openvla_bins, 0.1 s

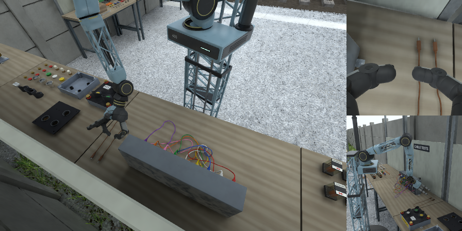R -333 114 850, -28 93 22, -93 -32 17, 23, tips 0 -24 158, 30 125 157, 0 22 160, -30 125 157. Camera 855, -3 -62 -78

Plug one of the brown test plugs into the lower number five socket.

113 137 132 128 128 128 38 128 128 128 128 128 128 128 128 128 128 128 128
